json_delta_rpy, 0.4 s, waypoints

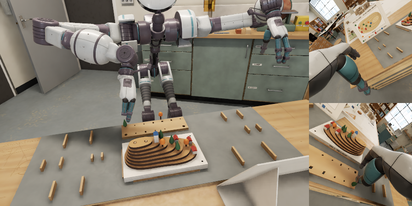R 726 -238 886, 0 -17 -99, 100 -10 2, 17, tips 21 32 153, 23 84 155, 8 55 93. L 605 474 1041, 0 0 -100, -100 0 0, 119, tips 21 14 152, 30 -130 154, 6 -130 154. Base. Camera 1500 -213 1393, -85 10 -51, 15 99 -6

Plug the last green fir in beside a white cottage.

{"right": {"position": {"x": -31.8, "y": -35.4, "z": -17.2}, "rotation": {"roll": -0.2, "pitch": 0.5, "yaw": -0.1}, "grip": 0.14, "thumb": {"thumb_x": 0.1, "thumb_y": -0.2, "thumb_z": 0.0}, "index": {"index_x": -0.4, "index_y": -1.0, "index_z": -0.1}, "middle": {"middle_x": 0.0, "middle_y": 0.1, "middle_z": 0.2}}, "left": {"position": {"x": 0.2, "y": -0.1, "z": 0.1}, "rotation": {"roll": -0.1, "pitch": 0.2, "yaw": 0.1}}, "base": {"forward": 0.9, "left": -0.4, "turn_left": 0.0}}
